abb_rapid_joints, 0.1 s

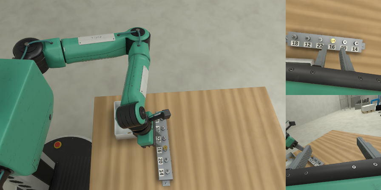R joints 23 35 15 116 -88 68 -27, 585 -308 259, 62 78 -7, 78 -62 -4, 110. L joints 83 22 -79 114 -118 101 90, 549 20 123, 42 2 -91, 6 -100 0, 30. Torso joints 528. Camera 543 -327 981, -6 53 -85, 100 7 -3
T_ROB_R: MoveAbsJ [22.5,34.7,14.6,116.1,-87.7,67.9,-26.6], vmax, fine, tool0;
T_ROB_R: g_MoveTo 110.0;
T_ROB_L: MoveAbsJ [83.2,21.8,-78.7,113.9,-117.7,101.3,89.8], vmax, fine, tool0;
T_ROB_L: g_MoveTo 30.0;
Set_torso [528.2];

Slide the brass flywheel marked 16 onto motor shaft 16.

T_ROB_R: MoveAbsJ [22.7,34.8,14.5,116.1,-87.7,67.9,-26.5], vmax, fine, tool0;
T_ROB_L: MoveAbsJ [84.5,21.9,-79.4,114.2,-116.4,100.9,90.6], vmax, fine, tool0;
